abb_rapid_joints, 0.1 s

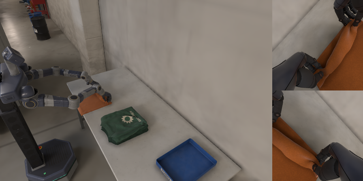R joints 16 78 -92 45 73 -49 18, 696 -111 37, -9 -2 -100, 96 26 -9, 3, tips 18 42 122, 20 60 126, 4 60 126, -13 52 122, -28 55 109. L joints 19 73 -85 55 60 -54 26, 667 94 36, -9 2 -100, -96 25 9, 0, tips 22 -47 121, 26 -62 127, 4 -53 123, -13 -51 121, -27 -53 109. Torso joints 550. Base. Camera 215 -1534 1231, 41 70 -59, 86 -51 -1
T_ROB_R: MoveAbsJ [16.3,77.5,-92.0,44.6,72.7,-48.8,18.5], vmax, fine, tool0;
T_ROB_R: g_MoveTo 2.9;
T_ROB_R: Set_thumb [17.6,42.1,122.2];
T_ROB_R: Set_index [19.7,60.3,125.6];
T_ROB_R: Set_middle [3.9,59.7,125.9];
T_ROB_R: Set_ring [-12.7,52.4,121.9];
T_ROB_R: Set_little [-27.8,54.5,108.9];
T_ROB_L: MoveAbsJ [19.2,72.9,-85.4,54.7,59.9,-54.2,26.1], vmax, fine, tool0;
T_ROB_L: g_MoveTo 0.0;
T_ROB_L: Set_thumb [22.4,-47.3,121.4];
T_ROB_L: Set_index [25.5,-61.8,126.6];
T_ROB_L: Set_middle [4.4,-53.5,123.3];
T_ROB_L: Set_ring [-12.7,-51.3,121.4];
T_ROB_L: Set_little [-27.3,-53.1,108.9];
Set_torso [549.9];
Set_base [0.0,0.0,0.0];

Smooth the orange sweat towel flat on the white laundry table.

T_ROB_R: MoveAbsJ [15.4,76.8,-91.8,42.8,72.8,-48.1,17.5], vmax, fine, tool0;
T_ROB_R: g_MoveTo 0.0;
T_ROB_R: Set_thumb [19.7,69.0,107.9];
T_ROB_R: Set_index [20.1,39.9,117.6];
T_ROB_R: Set_middle [4.4,49.0,120.5];
T_ROB_R: Set_ring [-12.6,52.1,121.8];
T_ROB_L: MoveAbsJ [18.3,72.4,-85.2,52.8,59.9,-53.2,25.4], vmax, fine, tool0;
T_ROB_L: Set_thumb [20.3,-71.5,107.3];
T_ROB_L: Set_index [19.7,-39.1,117.1];
T_ROB_L: Set_middle [4.4,-49.0,121.3];
T_ROB_L: Set_ring [-12.7,-51.2,121.4];
T_ROB_L: Set_little [-27.2,-53.0,108.9];
Set_base [0.2,0.0,0.0];
